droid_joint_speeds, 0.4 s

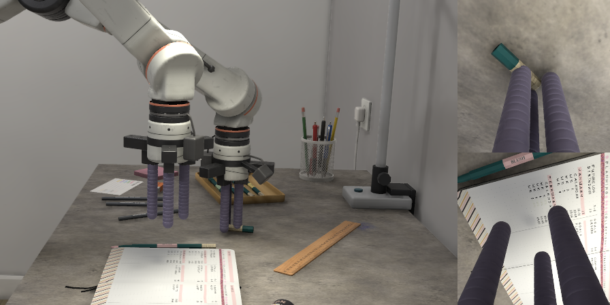R joints 133 -13 10 86 15 -53 91, 649 -71 82, 0 0 -100, 88 48 0, 42. L joints 108 -9 14 50 6 -69 -7, 767 71 17, 0 0 -100, -70 -71 0, 14. Torso joints 649. Camera 622 -1077 409, 12 97 -21, 99 -11 3

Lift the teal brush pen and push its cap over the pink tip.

[0.01, -0.01, 0.01, -0.04, 0.02, -0.06, 0.03, 0.64, 0.37, 0.27, 0.14, 0.68, -0.12, 0.26, -0.53, 0.92, 0.000]
